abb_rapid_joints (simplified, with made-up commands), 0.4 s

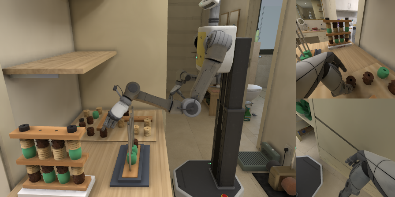R joints -34 17 -26 140 -3 -88 20, 222 -246 842, -38 0 -93, 93 2 -38, 104, tips 9 -10 133, 25 112 135, 7 113 135, -11 113 131. L joints 19 13 1 91 -22 -77 97, 683 439 950, 53 -9 -84, -13 -99 3, 27, tips 14 -21 134, 16 -81 136, 7 -47 80, -11 -43 71. Torso joints 859. Base. Camera 446 1361 1400, 2 -95 -31, -100 -2 -1
T_ROB_R: MoveAbsJ [-33.9,16.9,-25.7,139.7,-3.2,-88.3,19.9], v10, fine, tool0;
T_ROB_R: g_MoveTo 103.7;
T_ROB_R: Set_thumb [8.8,-10.0,133.1];
T_ROB_R: Set_index [24.9,112.3,134.9];
T_ROB_R: Set_middle [6.5,112.7,135.3];
T_ROB_R: Set_ring [-11.4,113.1,131.3];
T_ROB_L: MoveAbsJ [18.8,13.0,1.2,90.6,-21.5,-77.3,96.6], v10, fine, tool0;
T_ROB_L: g_MoveTo 26.7;
T_ROB_L: Set_thumb [13.7,-21.2,134.2];
T_ROB_L: Set_index [16.1,-80.9,135.8];
T_ROB_L: Set_middle [7.0,-47.2,79.9];
T_ROB_L: Set_ring [-10.7,-43.3,71.5];
Set_torso [858.7];
Set_base [0.0,0.0,0.0];

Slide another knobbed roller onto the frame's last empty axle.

T_ROB_R: Set_index [24.9,112.2,134.9];
T_ROB_R: Set_middle [6.5,112.7,135.4];
T_ROB_R: Set_ring [-11.4,113.0,131.4];
T_ROB_L: MoveAbsJ [19.7,12.3,0.7,85.1,-22.8,-73.2,99.1], v80, fine, tool0;
T_ROB_L: g_MoveTo 29.0;
T_ROB_L: Set_thumb [13.1,-19.4,134.2];
T_ROB_L: Set_index [16.0,-82.5,135.8];
T_ROB_L: Set_middle [7.0,-47.2,80.0];
T_ROB_L: Set_ring [-10.8,-43.0,71.1];
Set_base [0.0,0.1,0.0];
